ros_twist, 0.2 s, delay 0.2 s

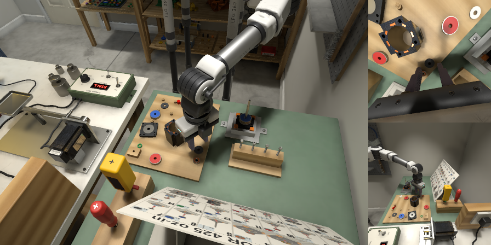R 750 155 60, -1 1 -100, -77 64 1, 39. Base. Camera 1103 255 612, -58 -23 -78, -29 96 -7

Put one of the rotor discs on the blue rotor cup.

twist: {linear: {x: 0.000, y: 0.000, z: 0.000}, angular: {x: 0.00, y: 0.00, z: 0.00}}
gripper: {position: 0.039}
cmd_vel: {linear: {x: 0.000, y: 0.000}, angular: {z: 0.00}}
